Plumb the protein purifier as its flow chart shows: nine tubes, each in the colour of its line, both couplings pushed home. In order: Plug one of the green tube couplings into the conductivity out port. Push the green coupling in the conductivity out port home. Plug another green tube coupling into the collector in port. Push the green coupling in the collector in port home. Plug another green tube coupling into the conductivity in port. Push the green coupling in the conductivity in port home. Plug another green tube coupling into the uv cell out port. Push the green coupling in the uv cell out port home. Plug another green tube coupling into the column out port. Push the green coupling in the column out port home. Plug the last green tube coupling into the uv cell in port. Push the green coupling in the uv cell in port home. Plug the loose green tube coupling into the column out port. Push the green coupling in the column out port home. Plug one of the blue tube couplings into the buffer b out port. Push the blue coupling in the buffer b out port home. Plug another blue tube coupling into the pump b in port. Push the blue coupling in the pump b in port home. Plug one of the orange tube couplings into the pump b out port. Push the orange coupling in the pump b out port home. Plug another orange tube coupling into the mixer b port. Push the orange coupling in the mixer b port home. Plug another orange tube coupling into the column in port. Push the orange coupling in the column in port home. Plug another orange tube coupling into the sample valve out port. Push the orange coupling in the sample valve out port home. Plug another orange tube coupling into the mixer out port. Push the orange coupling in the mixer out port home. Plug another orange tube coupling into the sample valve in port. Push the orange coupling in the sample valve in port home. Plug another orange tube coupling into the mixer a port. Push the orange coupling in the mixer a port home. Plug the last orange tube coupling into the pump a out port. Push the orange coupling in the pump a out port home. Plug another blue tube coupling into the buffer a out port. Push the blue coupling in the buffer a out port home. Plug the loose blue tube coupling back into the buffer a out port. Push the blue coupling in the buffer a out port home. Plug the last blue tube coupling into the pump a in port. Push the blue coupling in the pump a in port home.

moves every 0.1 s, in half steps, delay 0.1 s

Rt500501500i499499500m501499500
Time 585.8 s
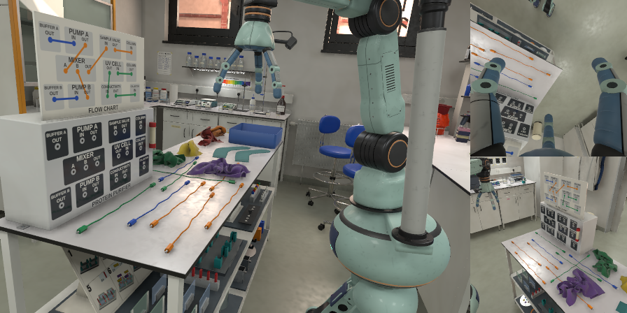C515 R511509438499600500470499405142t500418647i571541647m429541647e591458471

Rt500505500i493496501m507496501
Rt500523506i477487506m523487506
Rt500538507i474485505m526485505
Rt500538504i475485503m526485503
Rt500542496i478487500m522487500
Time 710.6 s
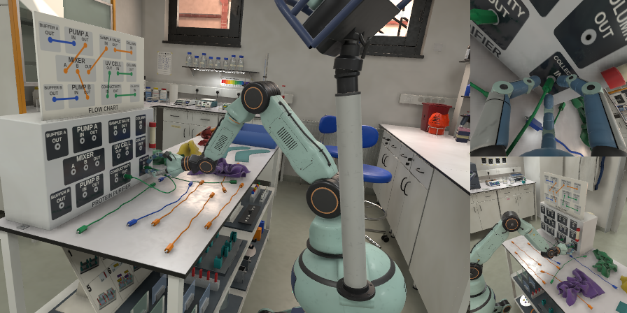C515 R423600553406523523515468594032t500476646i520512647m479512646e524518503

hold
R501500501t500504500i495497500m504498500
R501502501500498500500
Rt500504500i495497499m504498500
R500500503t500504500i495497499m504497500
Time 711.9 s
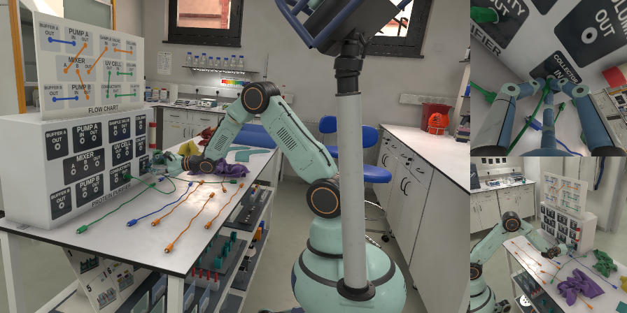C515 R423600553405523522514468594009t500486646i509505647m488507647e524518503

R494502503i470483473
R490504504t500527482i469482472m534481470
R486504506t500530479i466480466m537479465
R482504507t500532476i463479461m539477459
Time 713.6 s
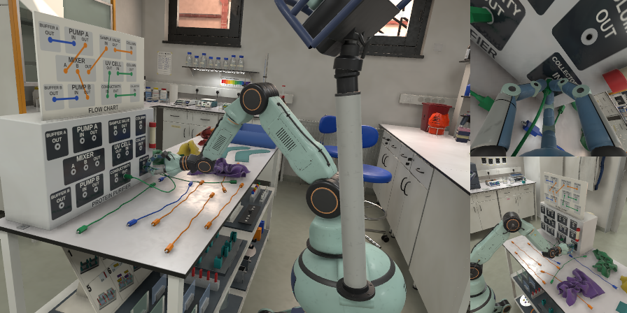C515 R421599554405523522514468594006t500488645i508505645m489507646e523519504

Rt500499500i501500500m499500500
Rt500497500i502501500m498501500
Rt500496500i503502500m496502500
Rt500490500i510507500m491505500
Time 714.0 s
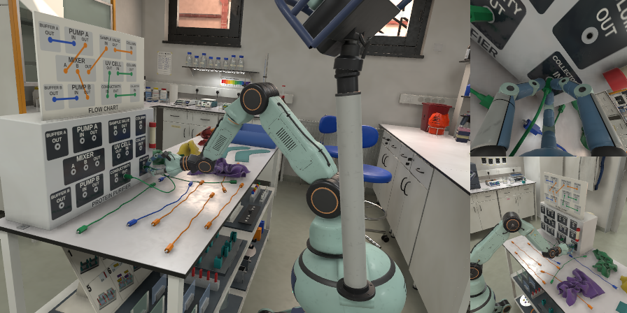C515 R421600554405523522514468594013t500485646i511506646m487508646e523519504

Rt500490501i512507500
Rt500495501i508505500m495503500
R501496499i503501500
R510476496501502501500
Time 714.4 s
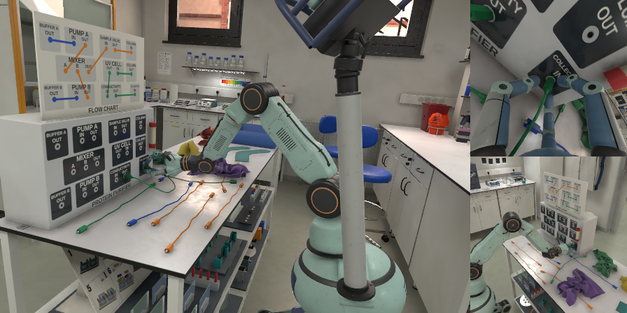C515 R421600554405523522514468594032t500476646i521512646m480512646e523519504

R524450493506502500500
R545426486518504493500
R567416479530508485500
R582426469536508473500
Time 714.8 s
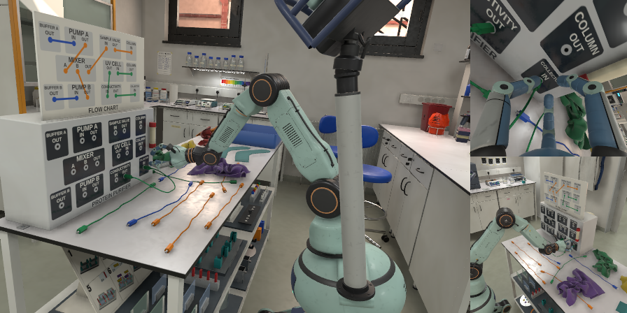C515 R431586551407525529516456588032t500476647i521512646m480512646e534507495

R589444459538506465500
R575466440537498461500
R556482417537490458500
R529492407534480458500
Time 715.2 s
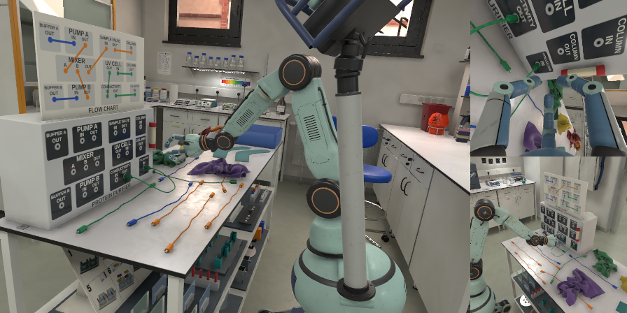C515 R446578541415537537503433575032t500476647i521512646m479512646e549497483

R509496404530474459500
R496498411526470461500
R488498414524466462500
R483498418521464465500
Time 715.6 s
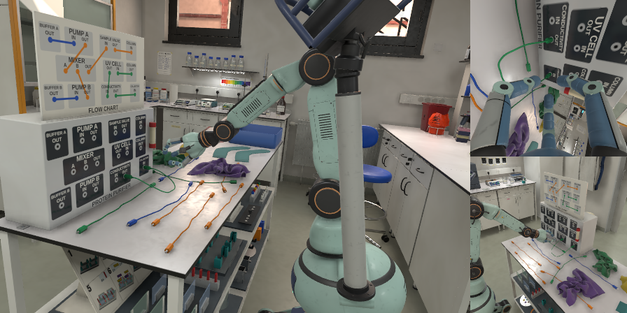C515 R448577521422554531469422555032t500476647i521512646m479512646e560493474

R482500422517464469500
R479500425517462472500
R476502428514462475500
R475502426510458476500
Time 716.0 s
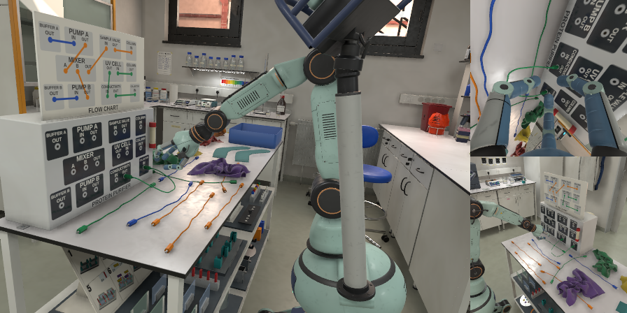C515 R445578505428567520440426531032t500476647i521512646m479512646e562492473

R474502422509452475500
R472504423507448476500
R469504421506446477500
R468506425504446482500
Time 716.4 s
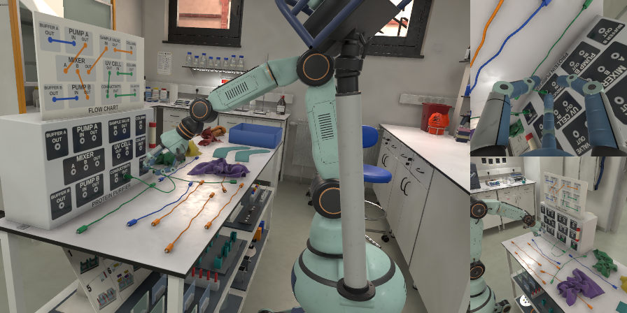C515 R439579486440580499420440497032t500476647i521512646m479512646e555494474

R466510429502444484500
R465512431499444487500
R462514430496442490500
R459518433493442493500
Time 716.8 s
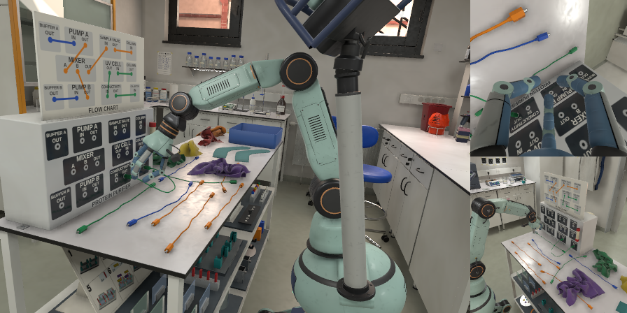C515 R433581472451585480422447467032t500476647i521512646m479512646e546497475

R457522436492442497500
R452528438490444501500
R448536439487444504500
R445544445486446506500
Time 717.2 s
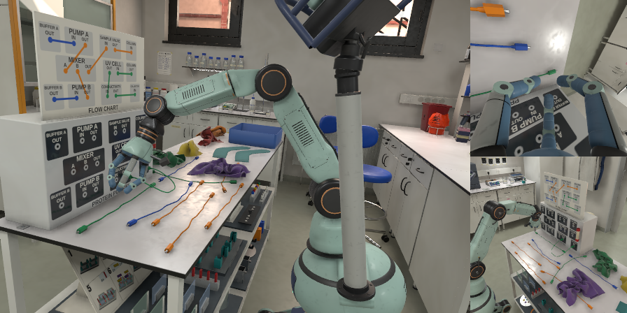C515 R422587455469584455444445437032t500476647i521512646m479512646e524510476

R439552453484448510500
R438558466484454513500
R444560480487464513500
R452556491490474513500
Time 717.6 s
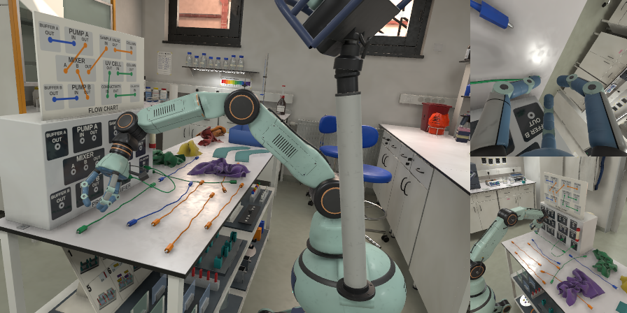C515 R410598447482577438472436428032t500476647i521512646m479512646e505530478

R463544500493484510500
R476530504496492507500
R490514504
R499504501499500501500
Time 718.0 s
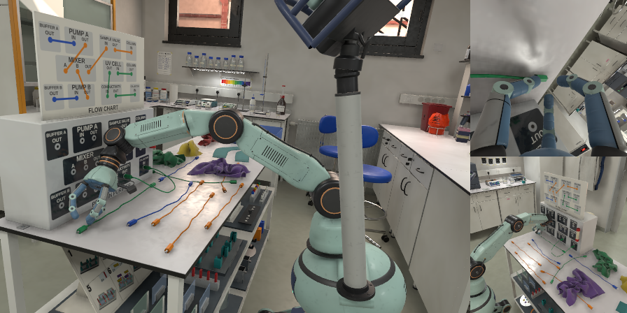C515 R404605447484574434482432429032t500476647i521512646m479512646e499540479

hold
hold
Rt500515500i502501500m498501500
Rt500528490i502501501
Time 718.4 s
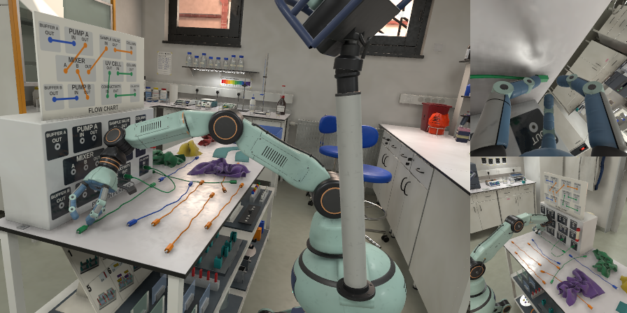C515 R404605447483573434482432429031t500477647i521512646m479512646e499540479

Rt500534478
Rt500533468
Rt500525470
Rt500515480
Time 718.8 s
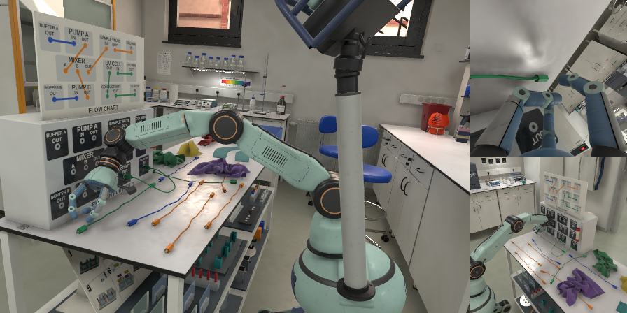C515 R404605447483573434482432429034t500523615i523513647m478513646e499540479

Rt500505487
hold
Rt500500495
hold
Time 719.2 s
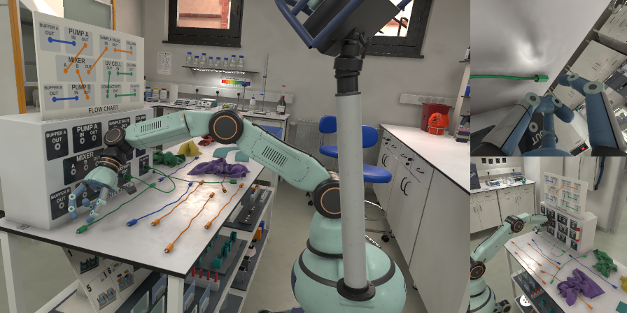C515 R404605447483573434482432429038t500528601i523513647m478513646e499540479

hold
R497510503
R496520507
R496530507
R497532506t500500501
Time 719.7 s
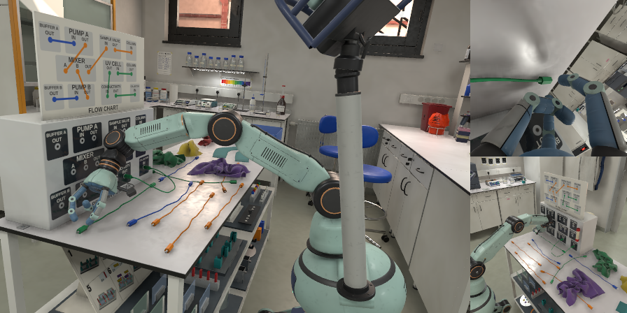C515 R404608448483573434482432429038t500528601i523513647m478513646e498541479

R500528503
R500520500t500500501
R500512500t500500501
hold
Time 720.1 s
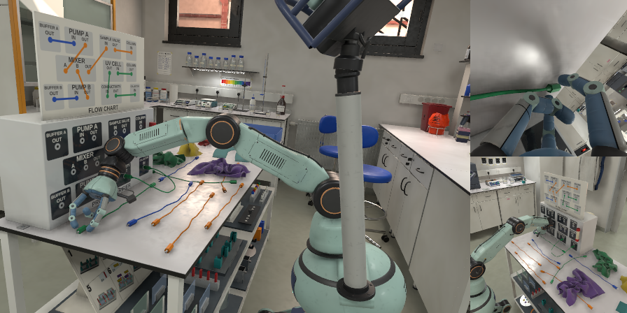C515 R404613448483573434482432429038t500528602i523513647m478513646e497544480

hold
hold
Ri488494500m512493500
Ri481489493m518490494
Ri480488490m519488491
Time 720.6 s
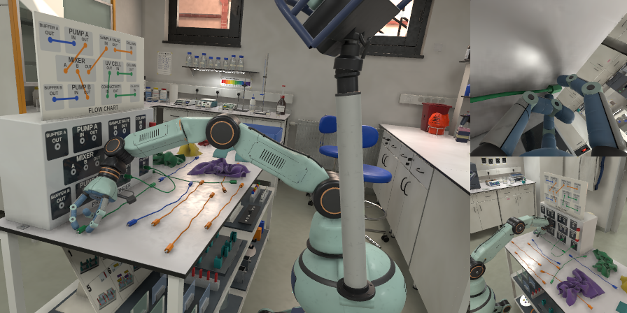C515 R403613449483573434482432429031t500529602i518511648m482511647e497544480

Ri480487486m520486486
R500504500500500500500i480488486m519487486
Ri479490485m520489485
R500508503i479493485m521492485
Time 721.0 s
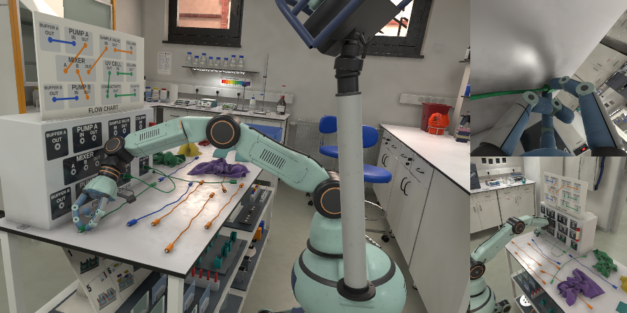C515 R404613448483573434482432429019t500528602i512503643m488503643e497544480

Ri479494486m521493486
hold
hold
hold
R500484492
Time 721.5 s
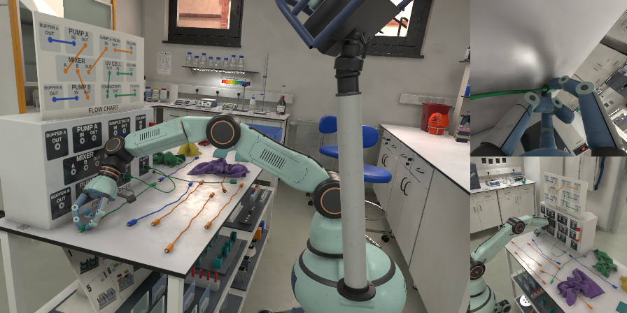C515 R403613448483573434482432429019t500528602i512502642m488502642e497544480

R499460476500504500500
R498446441500512500500
R499450408501520499500
R498460390503526500500
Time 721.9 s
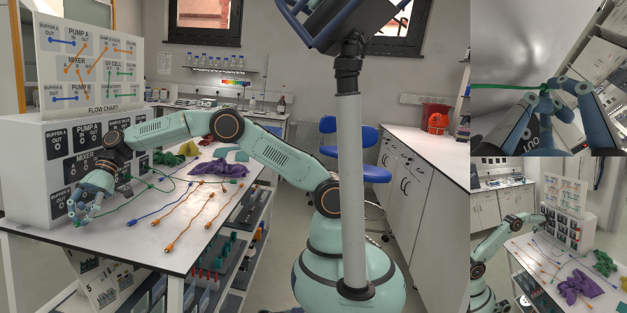C515 R403603437478573436476432431019t500529602i512499641m488498641e501536474

R499468383503532500500
R499474383500534500500
R499474391500536500500
R507478436503540500500
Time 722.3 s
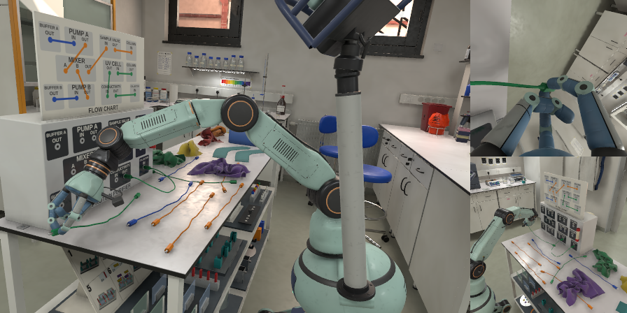C515 R402597412463574443459432439018t500528602i511499641m488498641e507526462

R517482494503542500500
R525488557500542500500
R529494595500544500500
R530498613501546499500
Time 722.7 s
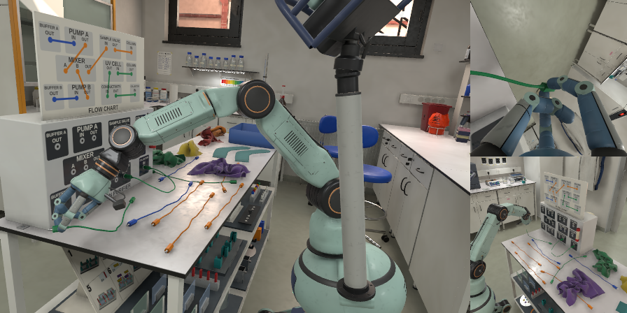C515 R406595418449574456444433452018t500529602i511499641m488498641e515518461

R530498613503544497500
R529500615503544497500
R528500613501546499500
R528502613501544499500
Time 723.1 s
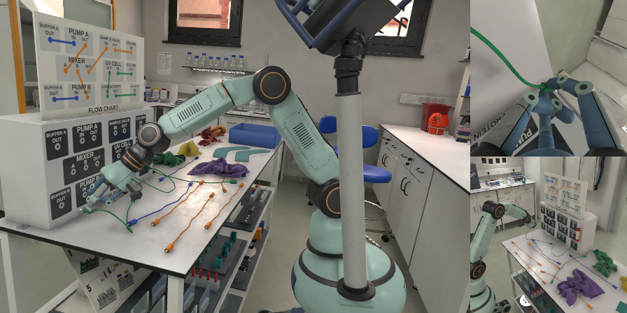C515 R412594446437574478429433477018t500528602i511499641m488498641e528507469

R528502613503544497500
R525502616503542497500
R522502616501540499500
R522504619501538499500
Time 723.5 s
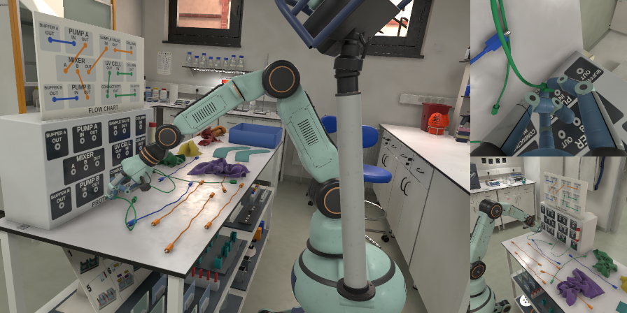C515 R417595467434575496425434496018t500528602i511499641m488498641e532504472

R521504620501536499500
R513506619501534496500
R506510620501530496500
R485516605501522499500
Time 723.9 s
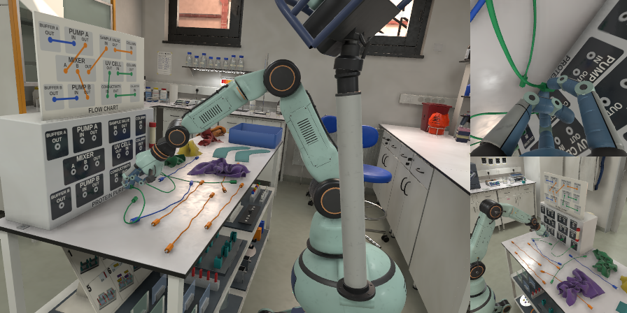C515 R421596493436576512426435516018t500529602i511499641m488497641e535503476

R466518585501516499500
R456514555501510499500
R459506529
R477500511
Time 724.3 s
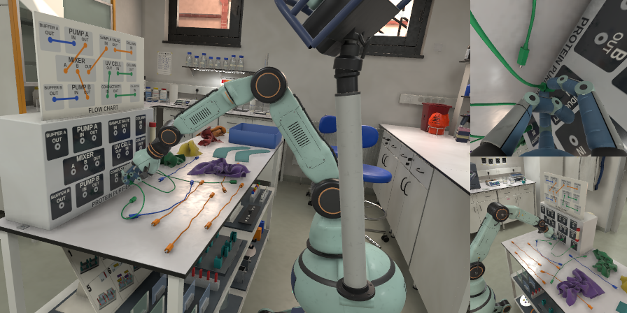C515 R414599508438577519427436523018t500528602i511499641m488497641e527508481

R491500503
R499500501501500501500
R500500500
hold
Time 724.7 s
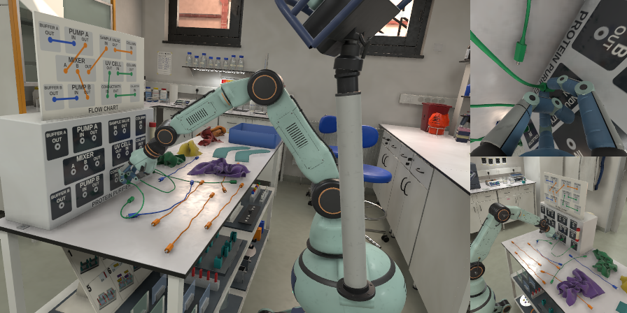C515 R412599509438576519427435523018t500529602i511499641m488497641e525510481

hold
R500500500500498497500
R499500501497494494500
R497498500496492493500
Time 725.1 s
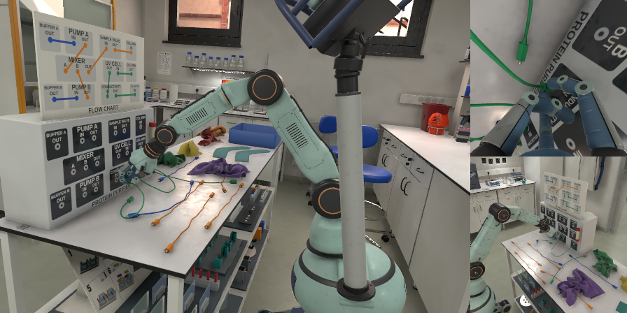C515 R412599509439577518426436522018t500529602i511499641m488497641e525510481

R497498500497490491500
R497498500497490491500
R497496500497490491500
R499498499496492493500
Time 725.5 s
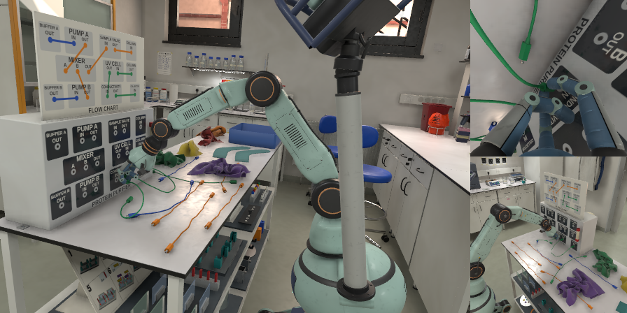C515 R412598509443581512421441518018t500528602i511499641m488497641e524511482

hold
R489500503
R473500507
R469500508
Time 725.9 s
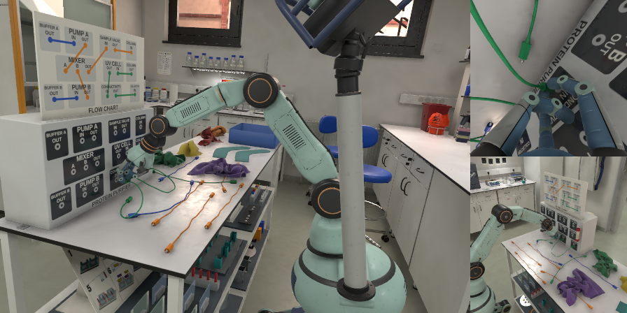C515 R409598509444582509419443517018t500529602i511499641m488497641e521513484

R476496507
R483494506
R483498506
hold
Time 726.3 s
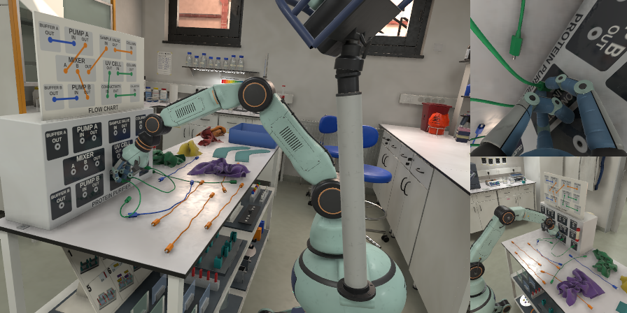C515 R406598510445583509419444517020t500528602i512496640m489491639e519515484

R493498504
R500498503
R508498500
R510498499
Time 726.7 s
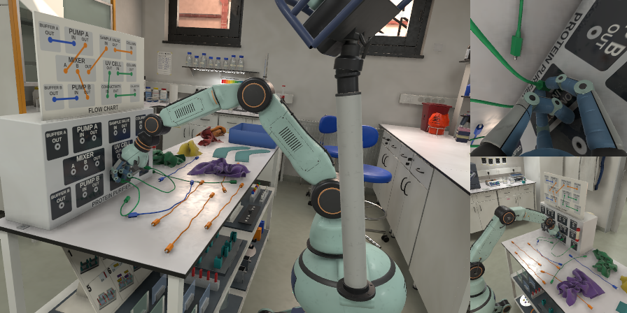C515 R406598510444583509419444517020t500529602i511498641m489491639e519515484

hold
hold
hold
hold
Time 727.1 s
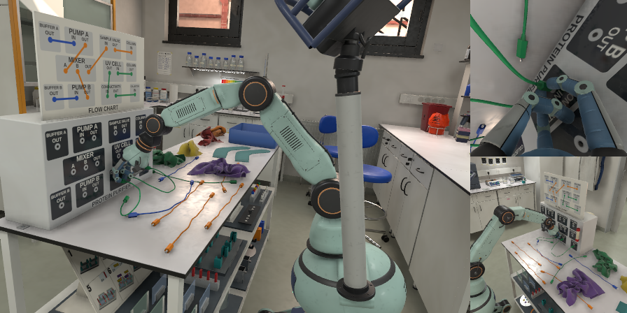C515 R407598510444583509419444517020t500529602i511498641m489491639e520515484

hold
hold
hold
hold
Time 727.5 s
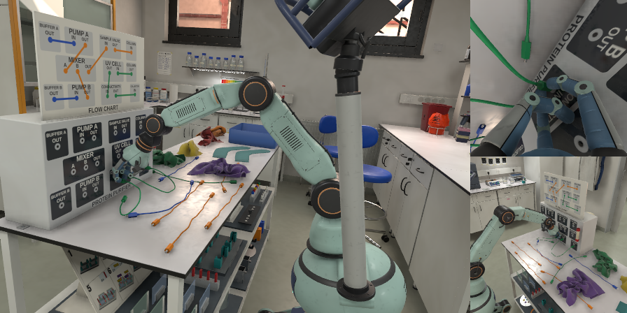C515 R407598510444583509419444517020t500528602i511498641m489491639e520515484

hold
hold
hold
hold
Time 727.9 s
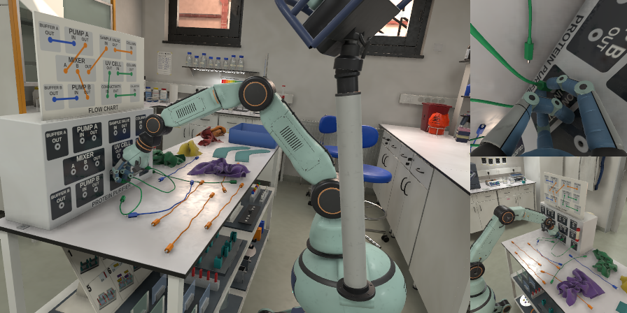C515 R407598510444583509419444517020t500529602i511498641m489491639e520515484

hold
R517500497
R530502493
R528502492
R517500494
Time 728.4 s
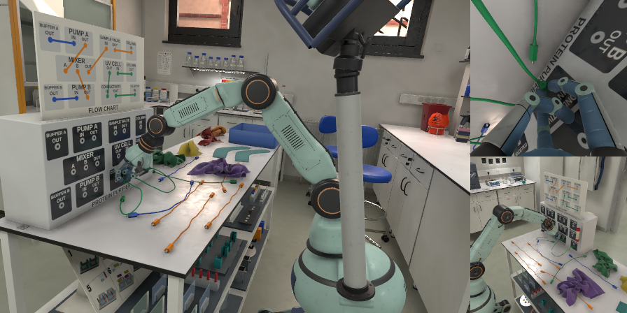C515 R411598509444582509419443517017t500528602i506506640m491490638e523512483

R509500497
hold
Ri489490490m505508501
Ri492493492m502505501
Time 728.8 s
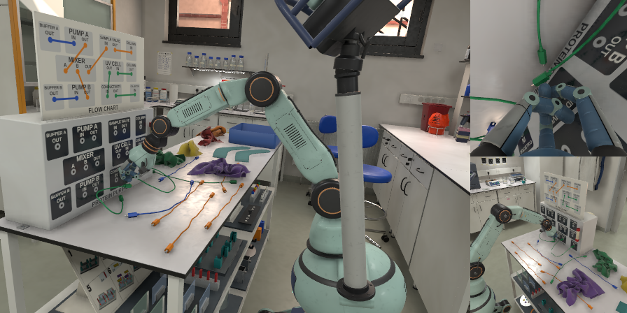C515 R412598508444582509419443517014t500529602i498504636m507490628e524511483

hold
hold
R507500499500494497500i492493492
R514500497500484492500
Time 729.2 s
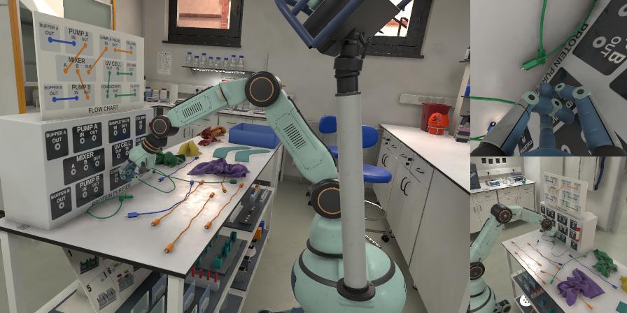C515 R412598508444582509419443516014t500528602i498503636m508490626e524511483

R516500499500472486500m501505502
R516500499500462483500t500500499
R514502497500456480500
R511504497502454479500t500499500
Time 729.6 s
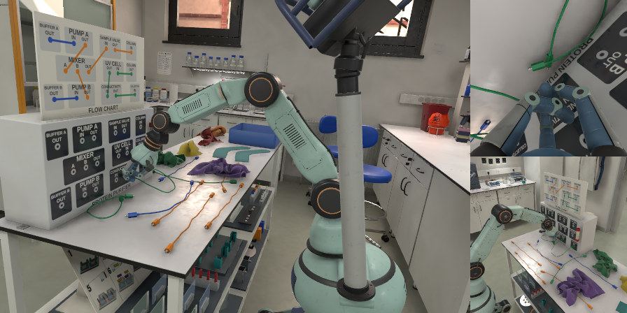C515 R416598507452588498412452497014t500528602i498503636m508490626e523513486

R508510500503458480500t500500501
R506512500503464483500
R501514501504472487500
R499514501503482492500
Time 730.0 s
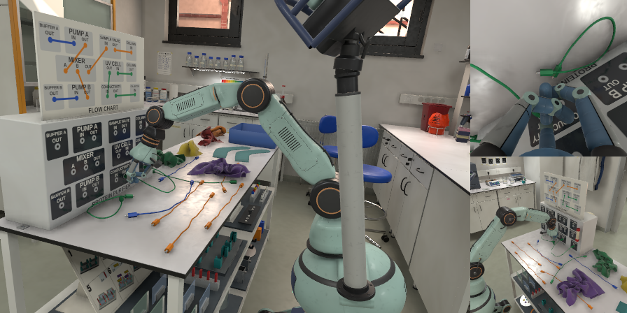C515 R418600507466593489411464471014t500528602i498503636m508490626e518517488

R497510500501492496500
hold
hold
Rt500500499
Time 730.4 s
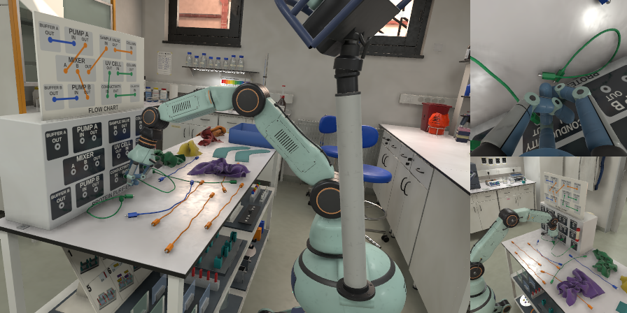C515 R418602507470595488413468463014t500528602i498503636m508490626e516520489

Ri505499506m496507509
Rt500499500i521508510m483515516
Rt500500501i520507508m482514515
Ri517506504m482513512
Ri510504501m482511507
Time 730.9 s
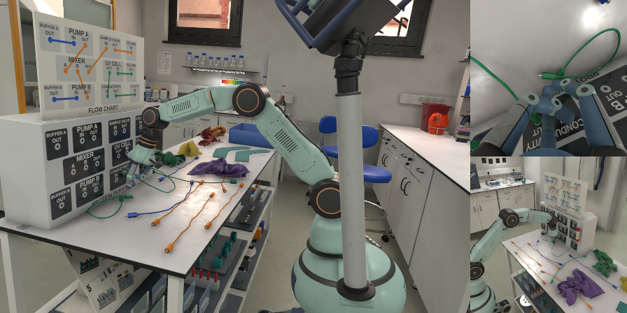C515 R418602507470595488413468464019t500528602i515510645m494503641e516520489

Ri506503501m485509505
hold
Rm495503501
hold
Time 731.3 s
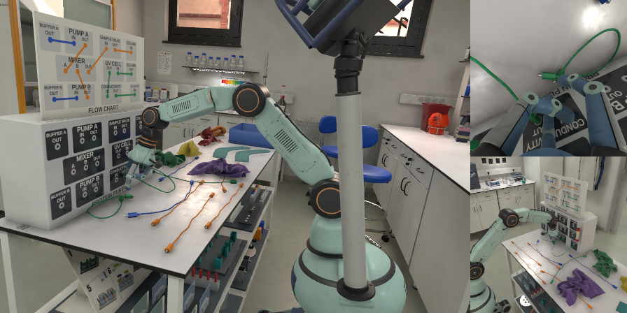C515 R418602507470595488413468464037t500529602i523513647m478512647e516520489

hold
hold
hold
R500512500501496501500
R500524500500492503500
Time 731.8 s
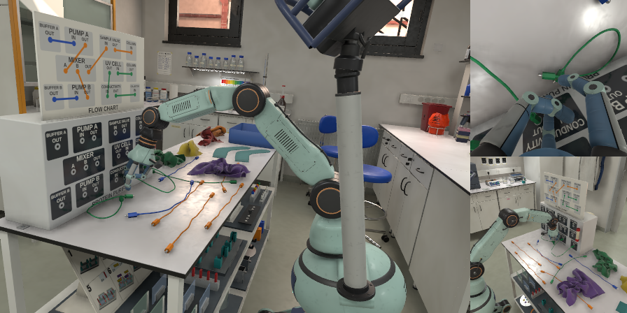C515 R418602507470595488413468463038t500528603i523513647m477513647e516520489

R501534499499490501500
R500538500500490500500
R500532500500494500500
R500524500
